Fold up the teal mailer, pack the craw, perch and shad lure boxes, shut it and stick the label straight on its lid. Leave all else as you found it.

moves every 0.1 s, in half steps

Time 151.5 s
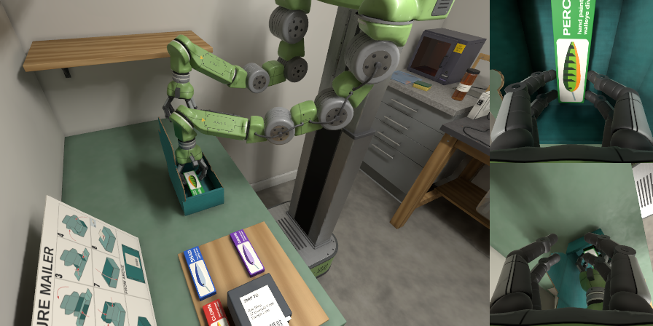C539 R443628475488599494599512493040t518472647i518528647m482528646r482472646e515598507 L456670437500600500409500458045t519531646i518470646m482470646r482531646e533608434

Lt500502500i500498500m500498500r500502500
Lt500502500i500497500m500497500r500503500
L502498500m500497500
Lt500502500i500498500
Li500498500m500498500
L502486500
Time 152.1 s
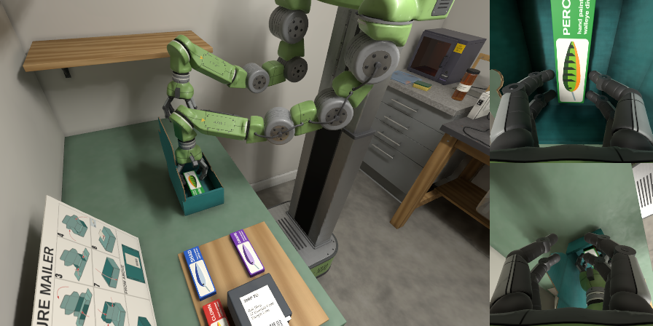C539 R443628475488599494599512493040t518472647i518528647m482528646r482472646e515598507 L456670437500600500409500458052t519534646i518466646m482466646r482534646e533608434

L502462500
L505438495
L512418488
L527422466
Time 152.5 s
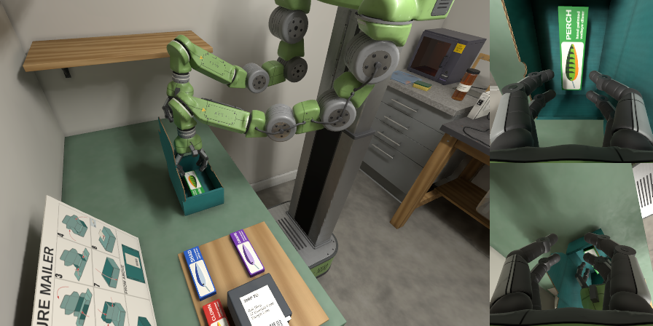C539 R443628475488599494599512493040t518472647i518528647m482528646r482472646e515598507 L457656435499600500409499458052t519534646i518466646m482466646r482534646e534605433

L549444432
L562468408t500502500i500498500m500498500r500502500
L562484398
L559492393
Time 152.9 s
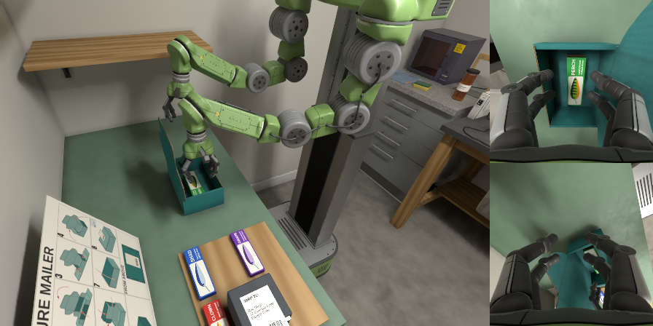C539 R443628475488599494599512493040t518472647i518528647m482528646r482472646e515598507 L470649416499600500409499458055t519536646i518464646m482465646r482535646e543605426

L555496391
L553498391
L551498390498498498500
L551498392
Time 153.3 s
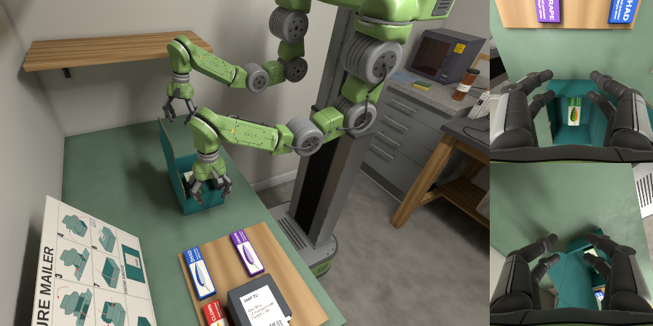C539 R443628475488599494599512493040t518472647i518528647m482528646r482472646e515598507 L481649391500600500409500458056t519536646i518464646m482464646r482535646e550607418

L549498392
L529500391
L493504394
L459506399
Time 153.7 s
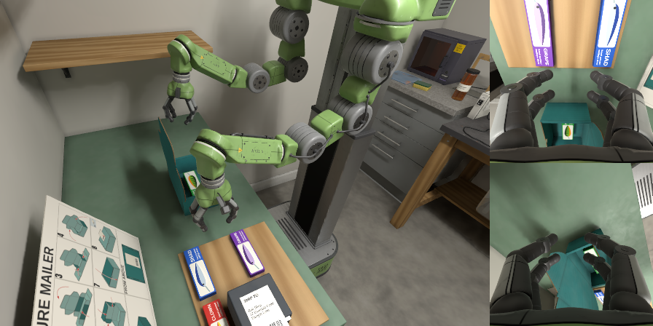C539 R443628475488599494599512493040t518472647i518528647m482528646r482472646e515598507 L484650368500600501409501458056t519536646i518464646m482464646r482535646e549606408

L436508404
L439516414
L461530423
L485538439
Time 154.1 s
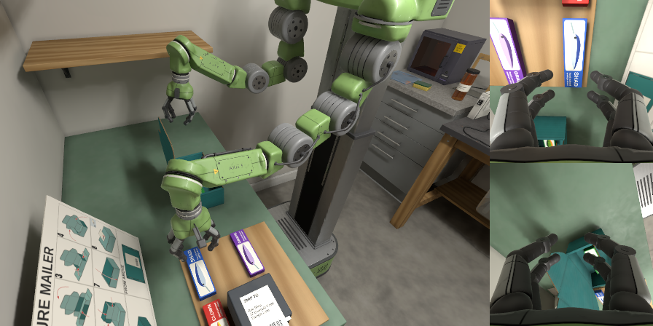C539 R443628474488599494599512493040t518472647i518528647m482528646r482472646e515598507 L473655349501600501409502458056t519536646i518464646m482464646r482535646e536599395

L504536459
L509526479
L505512493
hold
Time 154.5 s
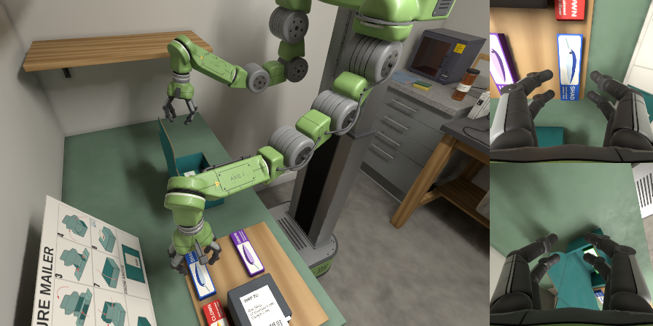C539 R443628474488599494599512493040t518472647i518528647m482528646r482472646e515598507 L474660344500600500409500458056t519536646i518464646m482464646r482535646e535599391

hold
hold
hold
hold
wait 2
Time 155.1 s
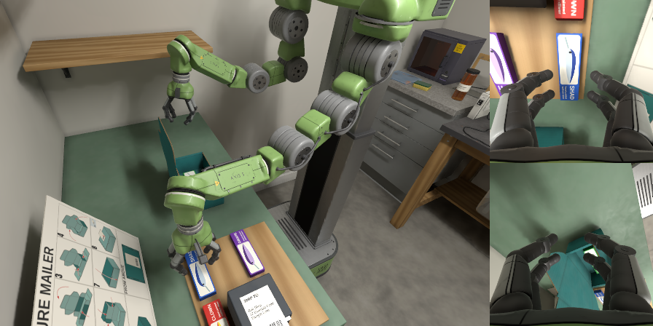C539 R443628474488599494599512493040t518472647i518528647m482528646r482472646e515598507 L474660344500600500409500458056t519536646i518464646m482464646r482535646e536599392

L501498504
hold
L503498504
hold
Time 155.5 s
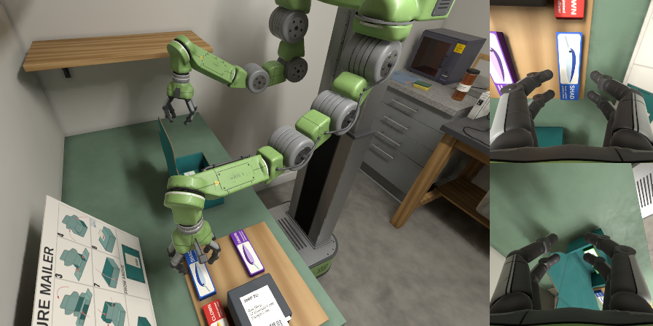C539 R443628474488599494599512493040t518472647i518528647m482528646r482472646e515598507 L474660345500600500409500458056t519536646i518464646m482464646r482535646e536599392

hold
L503516504
L501536506
L501542506
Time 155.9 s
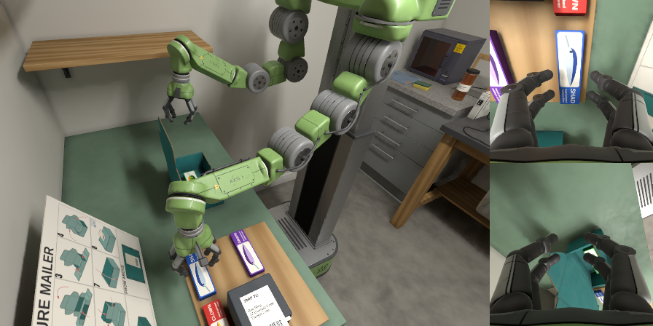C539 R443628474488599494599512493040t518472647i518528647m482528646r482472646e515598507 L474665345500600500409500458056t519536646i518464646m482464646r482535646e536600392

L503538504
L502534502
L502528502t500498500i500503500m500502500r500498500
L502514502t500492500i500508500m500508500r500492500
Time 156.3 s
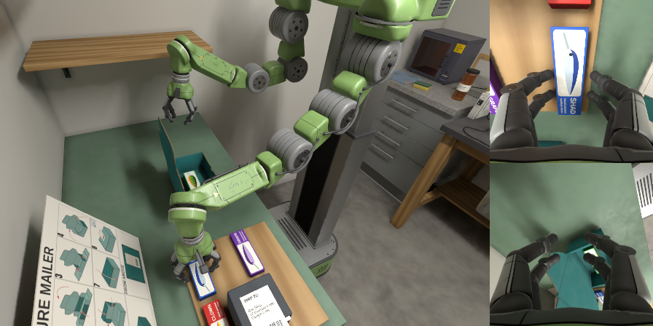C539 R443628474488599494599512493040t518472647i518528647m482528646r482472646e515598507 L474673345500600500409500458053t519535646i518465646m482465646r482535646e535601392

L502504502t500495500i500504500m500504500r500496500
L502498502t500496500i500506499m500506499r500494499
Li500502500m500501500r500499500
Lt500496501i500504501m500504501r500496501
Lt500498500i500503500m500504500r500496500
Lt500494499i500510498m500510498r500490498
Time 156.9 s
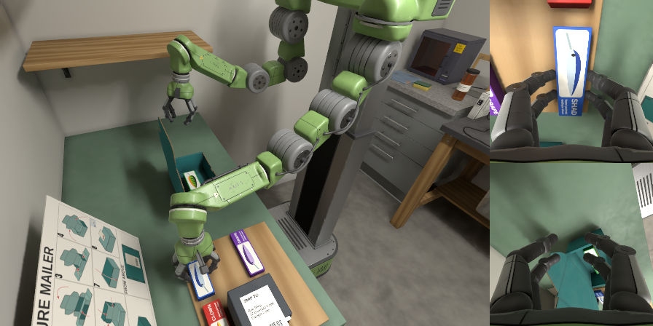C539 R443628474488599494599512493040t518472647i518528647m482528646r482472646e515598507 L474673345500600500409500458042t519529647i518471647m482471647r482529647e535602392

Lt500490497i500516496m500515496r500485496
Li500515496
L502494502
L502474502
L502448502
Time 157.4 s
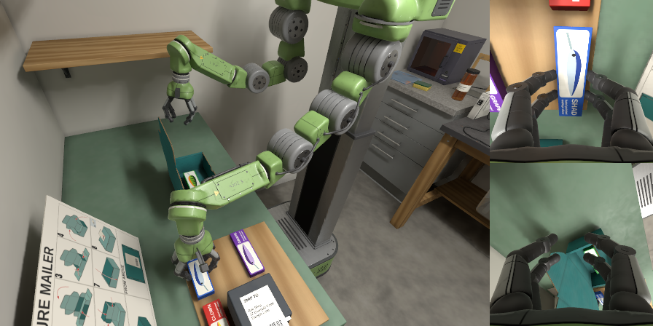C539 R443628474488599494599512493040t518472647i518528647m482528646r482472646e515598507 L474669345500600500409500458041t519528646i518472646m482472646r482528646e536602392

L503422504
L505406509
L521412537
L538432571502498500500
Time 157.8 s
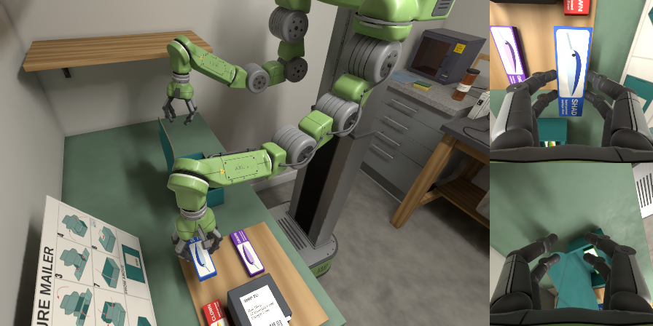C539 R443628474488599494599512493040t518472647i518528647m482528646r482472646e515598507 L477651351499600499410499457040t519528646i518472646m482472646r482528646e538600395

L550464594
L554488607e553538563
L539500616
L517500619
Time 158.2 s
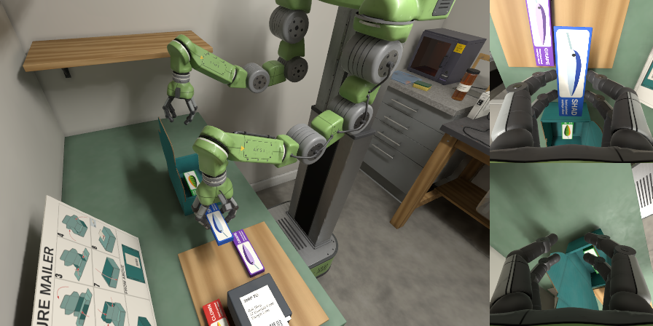C539 R443628475488599494599512493040t518472647i518528647m482528646r482472646e515598507 L486648374499600499410498457040t519528646i518472646m482472646r482528646e550608409

L486502617
L462502615
L450502614
L447500613
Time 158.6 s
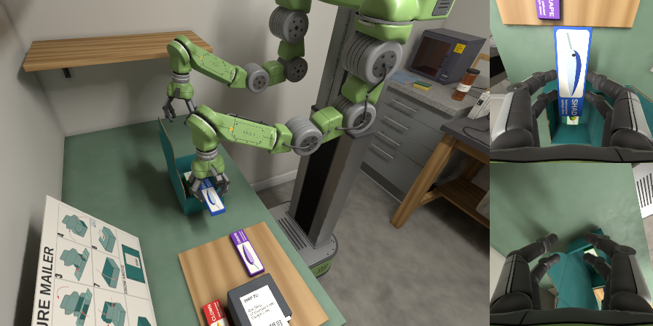C539 R443628474488599494599512493040t518472647i518528647m482528646r482472646e515598507 L477649399500600499410500457040t519528646i518472646m482472646r482528646e549607419

L449502610
L449504608
L449506598
L454508585
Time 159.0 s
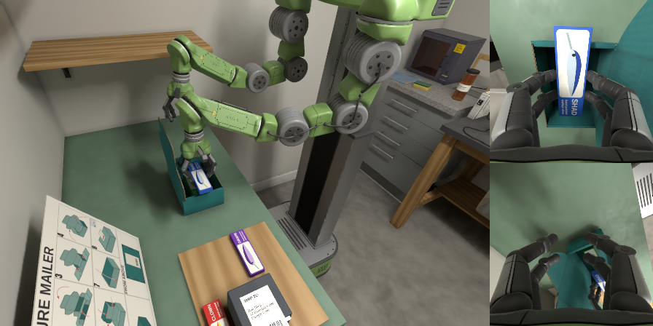C539 R443628475488599494599512493040t518472647i518528647m482528646r482472646e515598507 L465650421501600500410500457040t519528646i518472646m482472646r482528646e541604427

L463508566
L474504546
L487500524
hold
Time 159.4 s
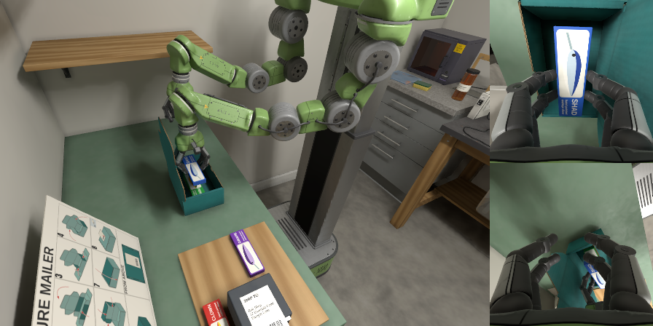C539 R443628475488599494599512493040t518472647i518528647m482528646r482472646e515598507 L460651430500600500410500457040t519528646i518472646m482472646r482528646e536602431

hold
hold
hold
hold
hold
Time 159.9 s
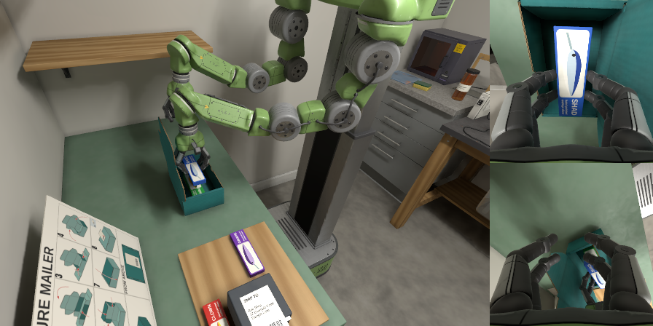C539 R443628475488599494599512493040t518472647i518528647m482528646r482472646e515598507 L460651430500600500410500457040t519528646i518472646m482472646r482528646e536602431

hold
L504500497
hold
hold
hold
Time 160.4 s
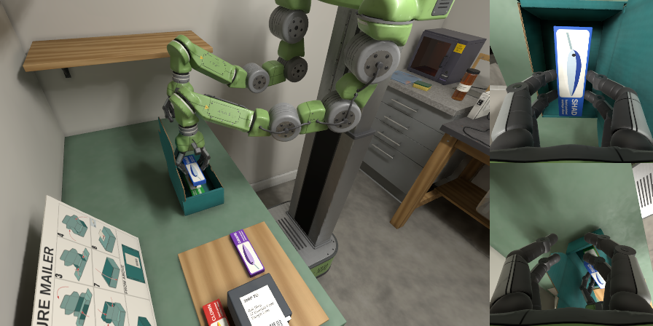C539 R443628475488599494599512493040t518472647i518528647m482528646r482472646e515598507 L460651430500600500410500457040t519528646i518472646m482472646r482528646e536603431

L499520496500502500500
L499542494
L499552496
L502550500
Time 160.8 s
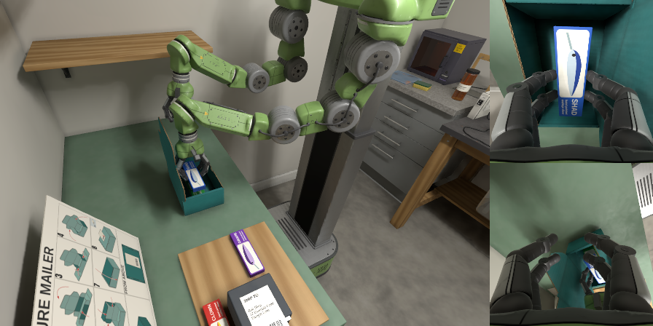C539 R443628475488599494599512493040t518472647i518528647m482528646r482472646e515598507 L459659429500600500409500458040t519528646i518472646m482472646r482528646e536605430

L502540500
L502526500t500494498i500510497m500510497r500489497
L504514499t500498499i500503499m500503499r500496499
Lt500501500i500499500m500499500r500501500
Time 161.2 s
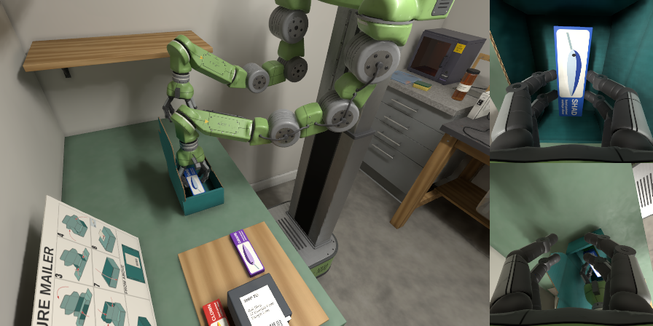C539 R443628475488599494599512493040t518472647i518528647m482528646r482472646e515598507 L459666429500600500409500458042t519529646i518471646m482471646r482529646e537608430

Lt500501500i500499500m500499500r500501500
Lt500502500i500499500m500499500r500502500
Lt500502500i500498500m500498500r500502500
Lt500503500i500496500m500496500r500504500
Lm500497500
